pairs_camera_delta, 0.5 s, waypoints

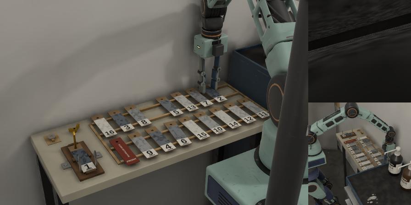R 186 -61 1470, 1 86 52, 88 -26 41, 35. Base. Camera 738, -1 -86 -51

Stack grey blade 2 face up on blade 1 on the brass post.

position x=-6 y=-14 z=-15 rotation rx=+0.0 ry=+0.1 rz=-0.1 grip=-9 | base forward=+0 left=+0 turn_left=+0.0
